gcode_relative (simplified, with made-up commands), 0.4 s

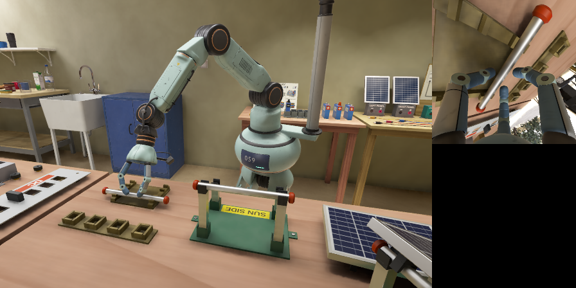R 607 -155 38, 48 16 -86, 82 28 50, 36, tips 0 -26 146, 23 13 146, -23 13 147. Base. Camera 1002 410 416, -79 -52 -32, -56 83 1

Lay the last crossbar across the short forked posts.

G91 G1 X0.5 Y0.1 Z-1.5 A0.0 B0.0 C0.0 S22.2
M100 (thumb) 0.0 9.2 -0.1
M100 (index) -7.4 -4.1 -0.6
M100 (middle) 8.2 -4.3 -0.6
